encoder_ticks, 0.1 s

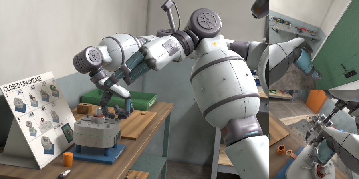R joints 121 14 -100 76 124 -106 -128, 672 31 985, 0 0 -100, -98 -21 0, 1, tips 24 42 133, 27 73 135, 9 54 92. L joints 36 56 33 139 25 -115 108, 532 589 1232, 79 5 -61, 9 -100 4, 68, tips 21 2 153, 21 -118 155, 9 -54 93. Torso joints 442. Base. Camera 272 1553 1380, 21 -96 -17, -97 -23 7
3420,2206,905,2918,3464,846,587,1,24,42,133,27,73,135,9,54,92,2456,2682,2426,3626,2331,741,3282,68,21,2,153,21,-118,155,9,-54,93,442,0,0,2048

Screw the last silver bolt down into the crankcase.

3418,2213,908,2921,3470,863,621,0,24,45,133,27,68,135,9,54,92,2457,2682,2426,3626,2331,741,3282,68,21,2,153,21,-118,154,9,-54,93,442,0,0,2048
